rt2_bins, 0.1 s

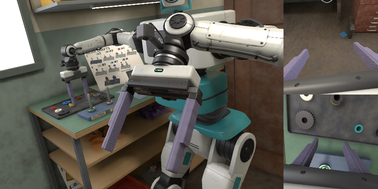R 301 -526 64, -1 0 -100, -99 -12 1, 70. L 511 319 211, 69 20 -69, 29 -96 0, 128. Base. Camera 687 615 429, -53 -78 -31, -79 59 -14

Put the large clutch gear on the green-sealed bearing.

0 141 124 128 128 128 128 115 128 128 128 128 128 128 0 128 128 128
